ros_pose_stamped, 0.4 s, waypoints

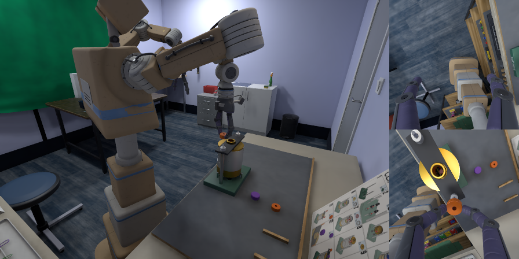R 280 -364 278, 0 0 -100, -19 -98 0, 26, tips 0 -21 146, 0 21 146. L 411 148 353, 0 0 -100, 0 -100 0, 126, tips 0 75 146, 0 -74 147. Base. Camera -229 -866 590, 55 74 -38, 81 -59 0
right_pose: {position: {x: 0.2805, y: -0.3636, z: 0.2779}, orientation: {x: 0.995, y: -0.096, z: 0.000, w: 0.001}}
right_gripper: {position: 0.0257}
right_thumb: {thumb_x: 0.0000, thumb_y: -0.0213, thumb_z: 0.1457}
right_index: {index_x: 0.0000, index_y: 0.0210, index_z: 0.1463}
left_pose: {position: {x: 0.4106, y: 0.1485, z: 0.3529}, orientation: {x: -1.000, y: 0.000, z: 0.001, w: 0.001}}
left_gripper: {position: 0.1261}
left_thumb: {thumb_x: 0.0000, thumb_y: 0.0746, thumb_z: 0.1460}
left_index: {index_x: 0.0000, index_y: -0.0741, index_z: 0.1465}
base: {forward: 0.0000, left: 0.0000, turn_left: 0.000}

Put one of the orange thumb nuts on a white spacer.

right_pose: {position: {x: 0.2814, y: -0.3640, z: 0.2748}, orientation: {x: 0.995, y: -0.098, z: -0.001, w: -0.001}}
right_gripper: {position: 0.0109}
right_thumb: {thumb_x: 0.0000, thumb_y: -0.0088, thumb_z: 0.1417}
right_index: {index_x: 0.0000, index_y: 0.0044, index_z: 0.1402}
